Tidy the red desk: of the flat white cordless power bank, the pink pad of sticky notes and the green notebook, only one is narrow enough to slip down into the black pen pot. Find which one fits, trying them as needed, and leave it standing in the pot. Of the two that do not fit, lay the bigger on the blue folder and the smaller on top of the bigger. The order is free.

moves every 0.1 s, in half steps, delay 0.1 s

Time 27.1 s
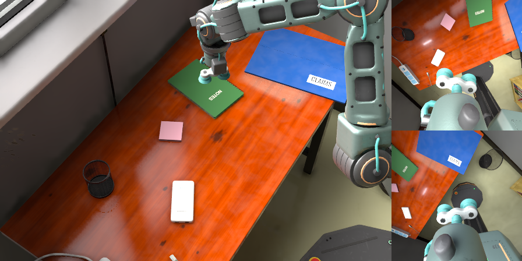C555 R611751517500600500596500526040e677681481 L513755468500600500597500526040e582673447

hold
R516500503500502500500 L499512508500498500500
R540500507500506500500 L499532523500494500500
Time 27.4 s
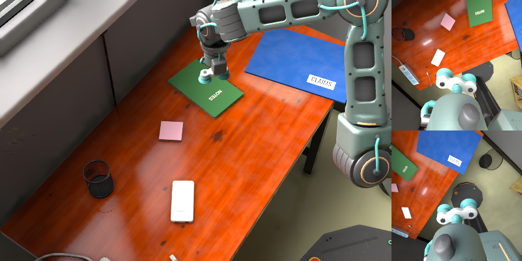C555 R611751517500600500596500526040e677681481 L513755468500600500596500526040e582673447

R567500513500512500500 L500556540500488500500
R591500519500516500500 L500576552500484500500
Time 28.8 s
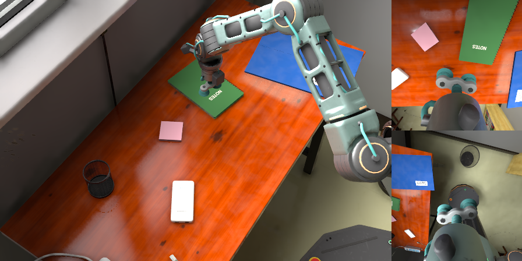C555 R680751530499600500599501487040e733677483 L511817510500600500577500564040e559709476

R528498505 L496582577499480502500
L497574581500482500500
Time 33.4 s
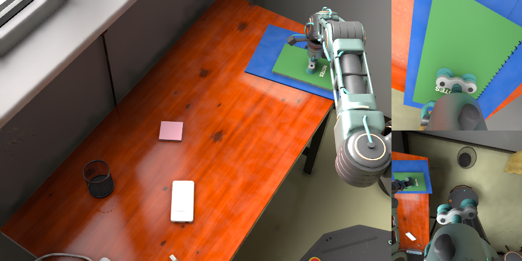C555 R685751531500600500599500483040e737677482 L600849561501600500529499596000e597751494

L500506500503498499530
hold
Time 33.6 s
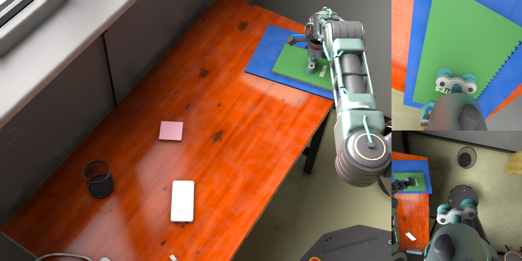C555 R685751531500600500599500483040e737677482 L600849561501600500529499596000e597750494

L500504500
hold
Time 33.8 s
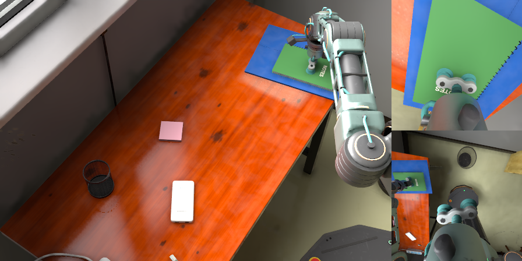C555 R685751531500600500599500483040e737677482 L600849561501600501529499596040e597751494

L498502499500500500500
L498500499
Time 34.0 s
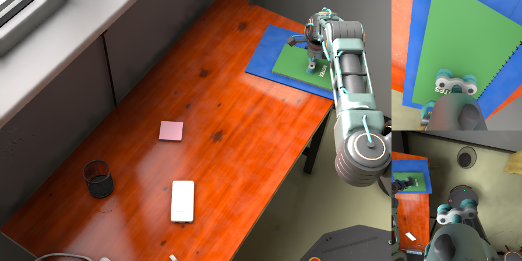C555 R685751531500600500599500483040e737677482 L600849561501600501528499596040e596750494

L500498500
L500484500
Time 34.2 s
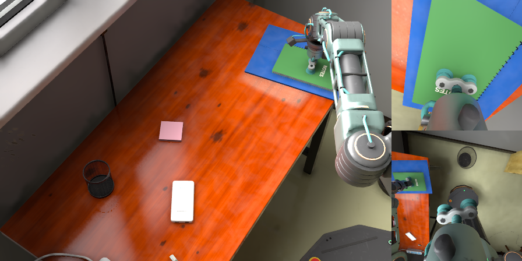C555 R685751531500600500599500483040e737677482 L600849561501600501529499596040e596751494

L497470497
L475454486500494500500
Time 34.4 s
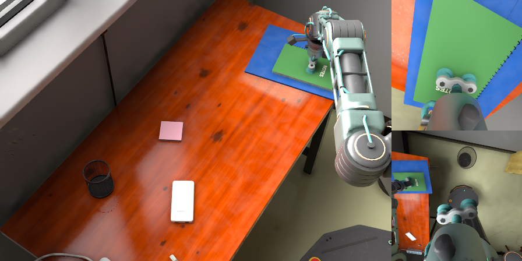C555 R685751531500600500599500483040e737677482 L600847561501600501529499596040e597750494

L450446471500490500500
L426454457500486500500e464418488
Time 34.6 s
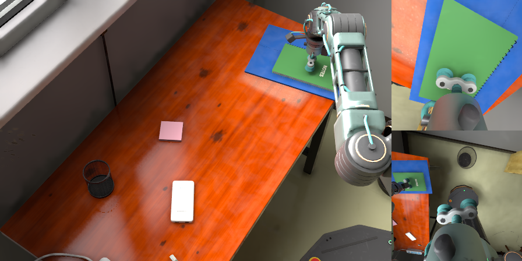C555 R685751531500600500599500483040e737677482 L597842559501600501526499597040e596744494

L412470446500484500500e458430486
L403484441500484500500e451442484
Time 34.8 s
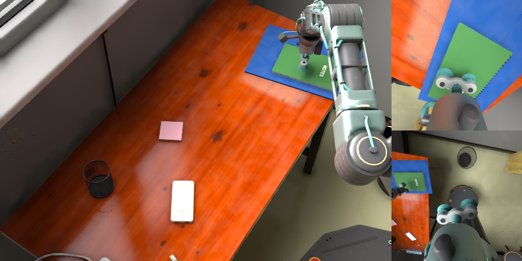C555 R685751531500600500599500483040e737677482 L589838554501600501521499598040e592735493

L401492443498486499500e446458485
L401496443498486499500
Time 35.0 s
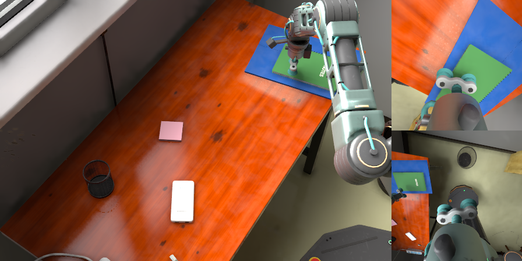C555 R685751531500600500599500483040e737677482 L578836548501600502516498599040e587728491

L401498443498484499500
L402498441500484500500
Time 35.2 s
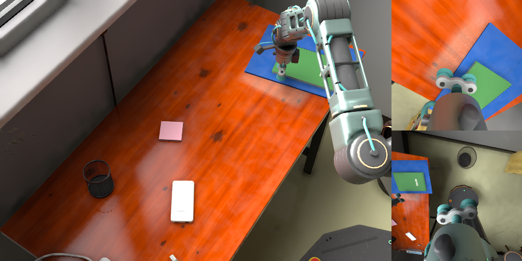C555 R685751531500600500599500483040e737677482 L568836542501600501510499599040e581725489

L402498441499484502500
L401498443499484502500
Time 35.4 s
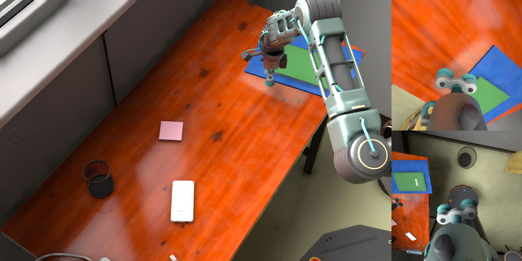C555 R685751531500600500599500483040e737677482 L558836536501600502505498600040e574722487

L403498443498486499500
L403498443498486499500
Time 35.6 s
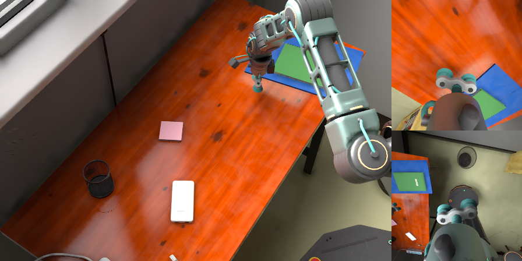C555 R685751531500600500599500483040e737677482 L547836530500600501499499600040e568720485

L402498441499484502500
L402498441499484502500
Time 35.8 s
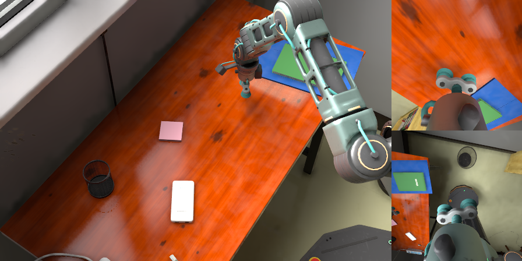C555 R685751531500600500599500483040e737677482 L537836524501600501494499600040e562719482

L403496441500486500500e448498473
L403498443500486500500
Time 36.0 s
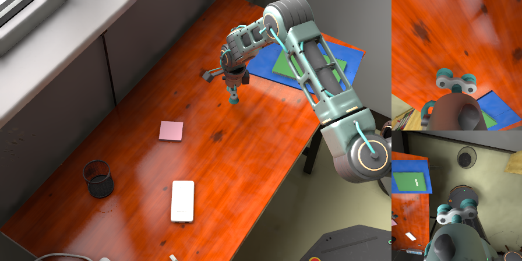C555 R685751531500600500599500483040e737677482 L527835517500600501488499599040e555719479

L403500443500484500500
L401502443500484500500
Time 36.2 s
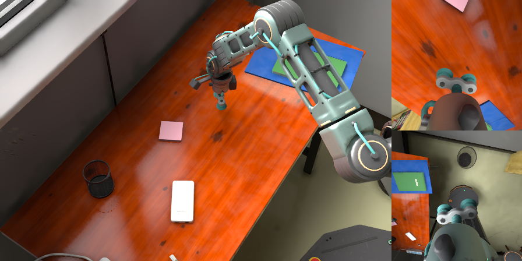C555 R685751531500600500599500483040e737677482 L517835512500600501483499599040e550719476

L401502443499486502500
L403506441497486501500
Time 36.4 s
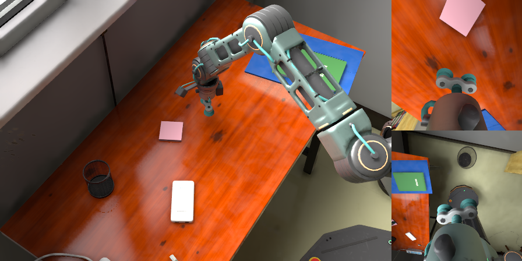C555 R685751531500600500599500483040e737677482 L506835505500600501477499597040e543720472

L409510445498486499500
L419512453500486500500
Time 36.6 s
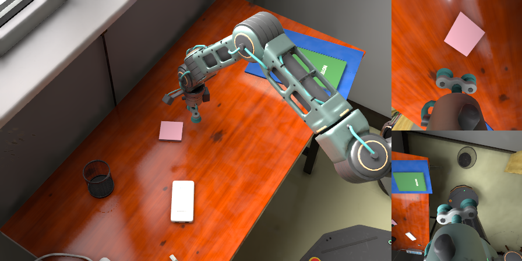C555 R685751531500600500599500483040e737677482 L496836499500600500472500596040e538721468

L433514461499488502500
L451512469499492502500
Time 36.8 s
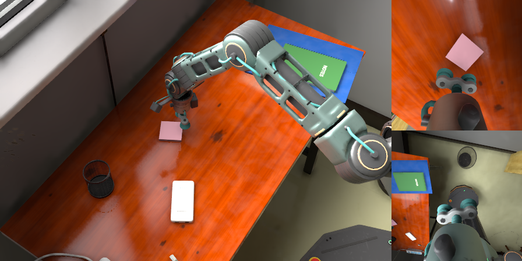C555 R685751531500600500599500483040e737677482 L488838494500600500467500595040e532724464

L467508479500496500500
L482504490500498500500
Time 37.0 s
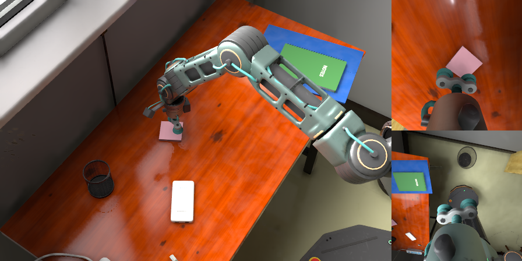C555 R685751531500600500599500483040e737677482 L483839492500600500465500594040e529727462

L493502496
hold
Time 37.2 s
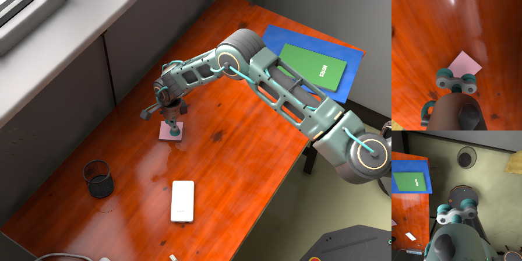C555 R685751531500600500599500483040e737677482 L482839491500600500465500594040e528728461

hold
hold
hold
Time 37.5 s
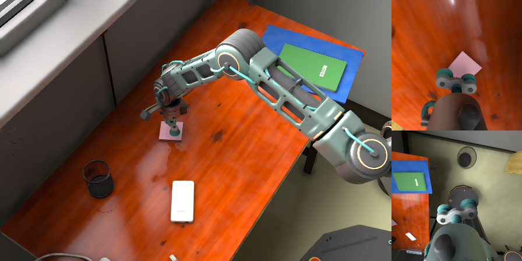C555 R685751531500600500599500483040e737677482 L482839491500600500465500594040e528728461

L499520496500500500460
L501540492
L501552492
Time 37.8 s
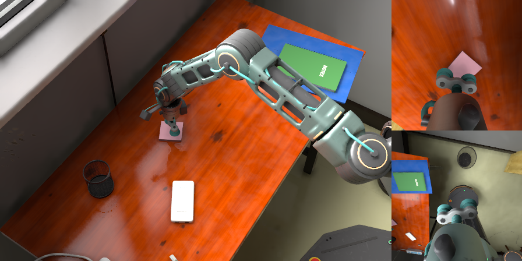C555 R685751531500600500599500483040e737677482 L482841490500600500465500594040e527729461

L499548497
L498538499
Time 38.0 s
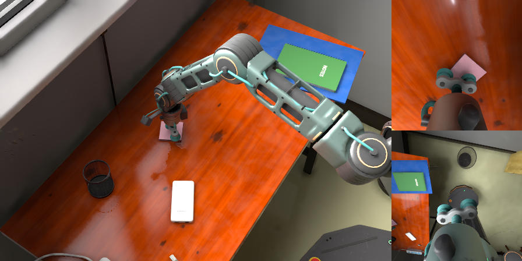C555 R685751531500600500599500483040e737677482 L482846489500600499465500594000e527733462

L501524498
L501512498
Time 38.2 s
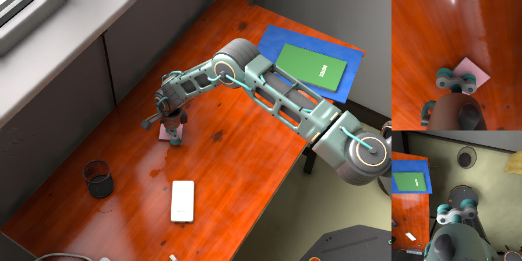C555 R685751531500600500599500483040e737677482 L482850489500600499465501594000e526737462

hold
hold
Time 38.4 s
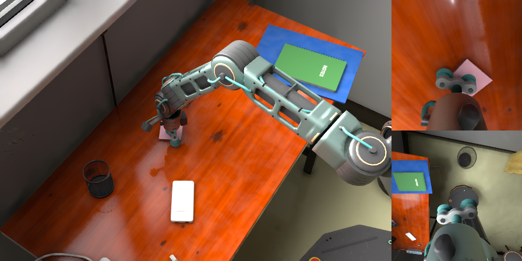C555 R685751531500600500599500483040e737677482 L482852489500600500465500594000e526738462

hold
L502482501
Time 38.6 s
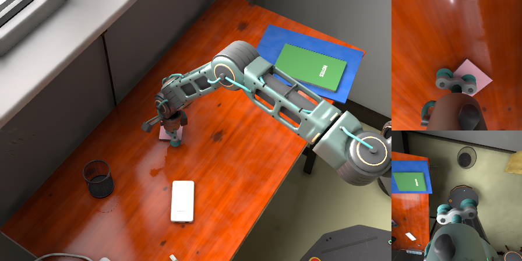C555 R685751531500600500599500483040e737677482 L482852489500600501465499594000e525738462

L506460502498500499500
L525442514498502499500
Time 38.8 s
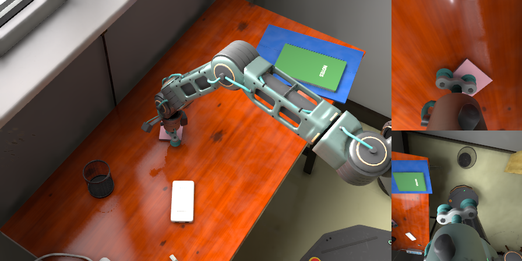C555 R685751531500600500599500483040e737677482 L482851489500600501465499594000e526737462

L548436526496506499500e539440523
L571448540496508499500
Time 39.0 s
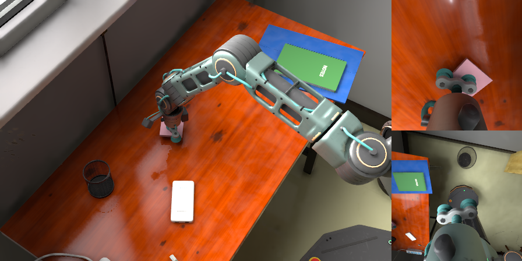C555 R684751531500600500599500483040e737677482 L484845490500600502465498594000e527731461

L586466547496508499500
L593484551496506499500
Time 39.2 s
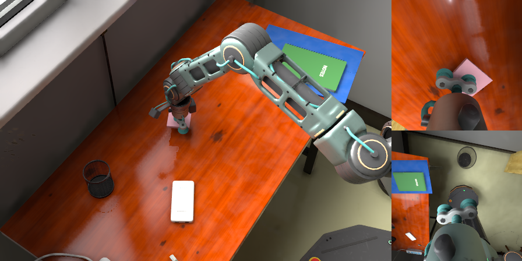C555 R685751531500600500599500483040e737677482 L491839494500600502468498595000e532724465

L594492554496508499500
L596496554496508499500
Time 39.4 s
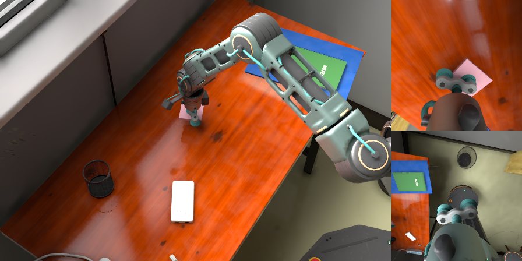C555 R685751531500600500599500483040e737677482 L500837500500600502471498596000e538721468

L597498552494508498500
L597498552494506498500
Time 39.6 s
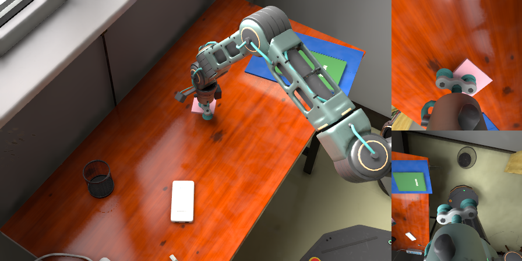C555 R685751531500600500599500483040e737677482 L510837506500600502474498596000e543719472

L595498552496508499500
L595498552496508499500
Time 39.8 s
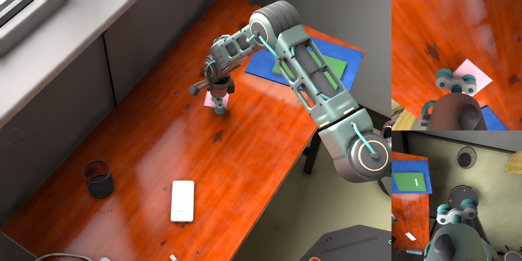C555 R685751531500600500599500483040e737677482 L520836511500600501476499597000e549718475

L595498552496508501500
L596498554496508501500e565506532
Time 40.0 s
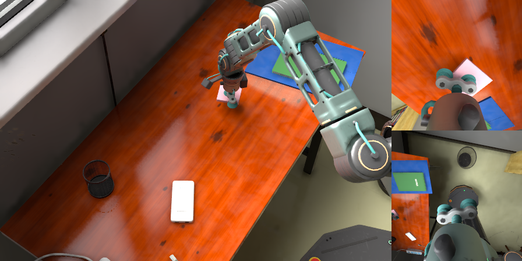C555 R685751531500600500599500483040e737677482 L530836517500600501479499598000e554718478

L596498554496508499500e564508529
L597498552496508499500
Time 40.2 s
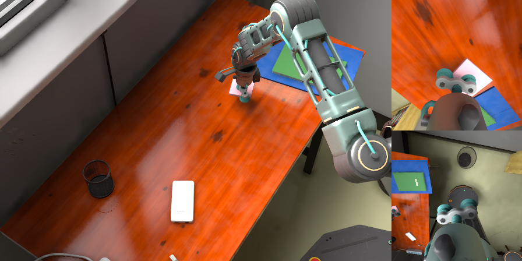C555 R685751531500600500599500483040e737677482 L540836522499600500482500598000e561718481

L595498552498506499500
L595500552498506499500
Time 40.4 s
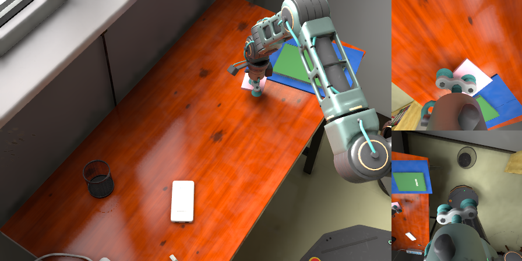C555 R685751531500600500599500483040e737677482 L550836528500600500485500599000e567719484

L594500554496508499500
L594498554496508499500
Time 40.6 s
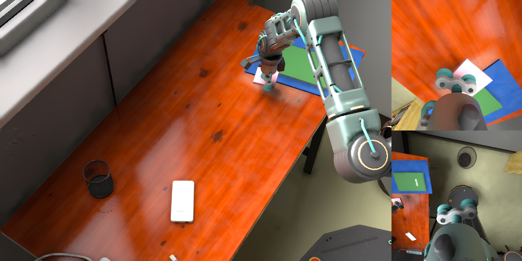C555 R685751531500600500599500483040e737677482 L560836534500600500487500599000e573720486

L597498552498508499500
L595502552497508501500
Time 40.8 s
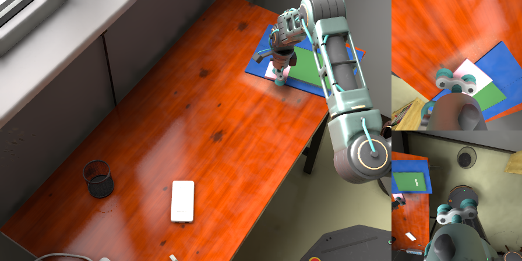C555 R685751531500600500599500483040e737677482 L570836539500600500490500600000e579722488

L593506551497508501500
L589516550498506499500
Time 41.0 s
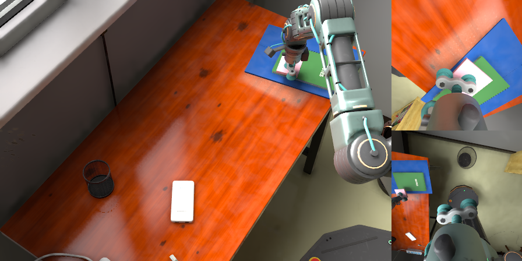C555 R685751531500600500599500483040e737677482 L580836545500600500493500600000e585725490

L578526544498506499500
L557538531498506499500
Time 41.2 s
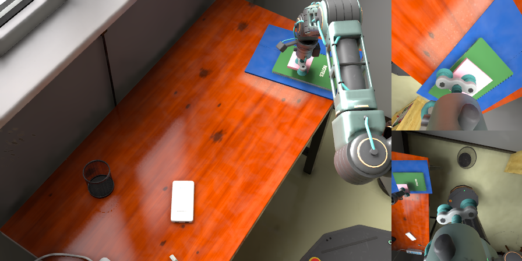C555 R685751531500600500599500483040e737677482 L590837550500600500496500600000e590730491

L534542517
L515538507
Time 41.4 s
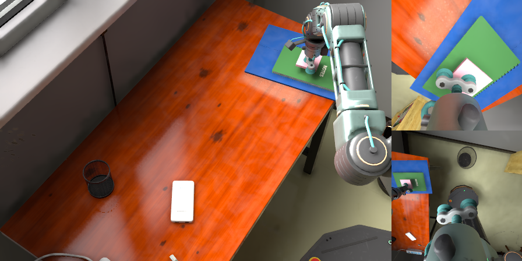C555 R685751531500600500599500483040e737677482 L596841554500600500498500600000e594736493

L501528503
L498516499
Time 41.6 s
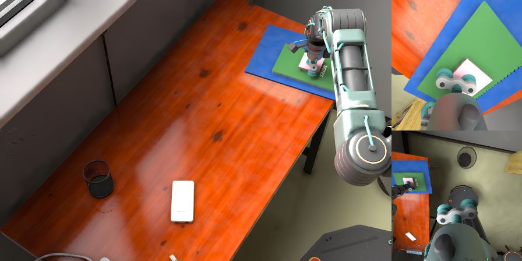C555 R685751531500600500599500483040e737677482 L598845555500600500499500600000e595741493

hold
hold
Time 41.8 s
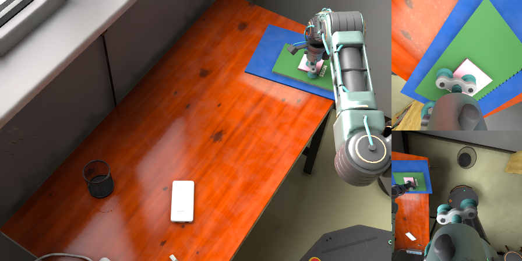C555 R685751531500600500599500483040e737677482 L598847555500600501498500600000e595742494

L499506497496500501500
hold
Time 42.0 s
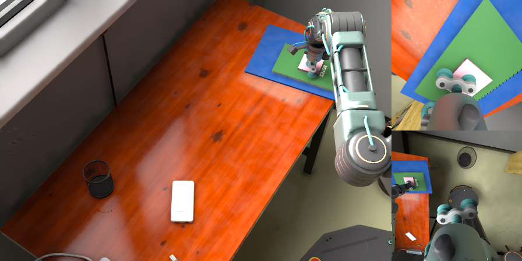C555 R685751531500600500599500483040e737677482 L598847555500600501498499600000e595742494

hold
L499504497500500500530
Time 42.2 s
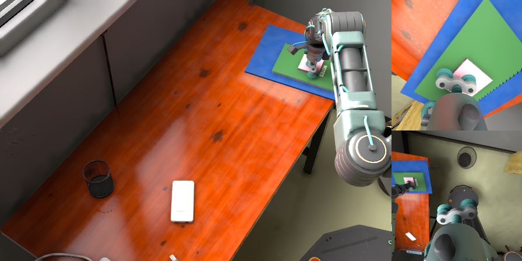C555 R685751531500600500599500483040e737677482 L598847555500600500499500600000e595742494

hold
hold
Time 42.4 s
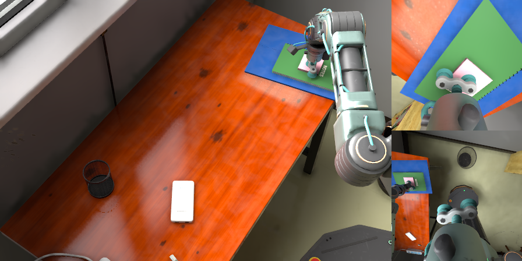C555 R685751531500600500599500483040e737677482 L598847555500600502499498600000e595742494

hold
hold
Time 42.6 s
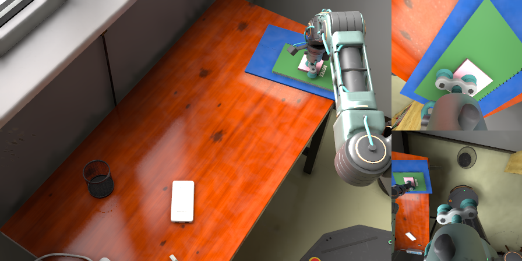C555 R685751531500600500599500483040e737677482 L598847555500600501499499600040e595742494

L500500500
L500498500
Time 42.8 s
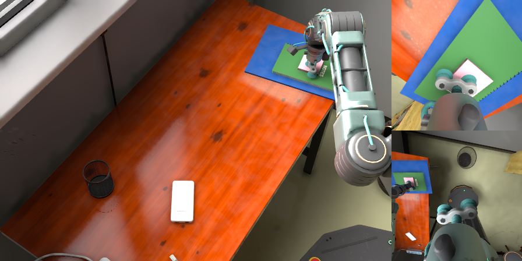C555 R685751531500600500599500483040e737677482 L598847555500600500499500600040e595742494

L500488500
L497472497
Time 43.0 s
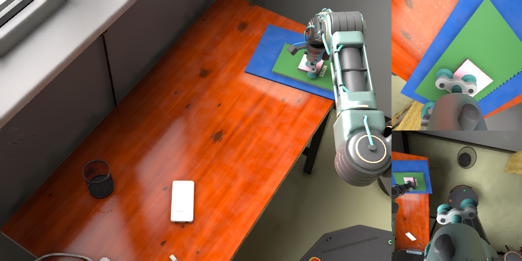C555 R685751531500600500599500483040e737677482 L598847555500600500499500600040e595742494

L482456484
L467446466
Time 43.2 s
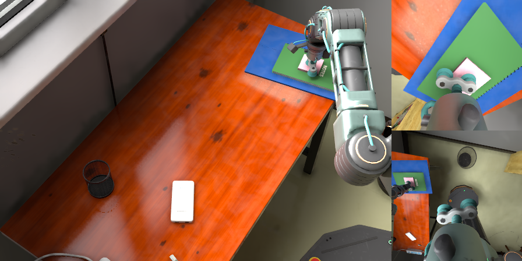C555 R685751531500600500599500483040e737677482 L598843555500600500499500600040e595740493

L446454447e475420481
L431470433e471430480
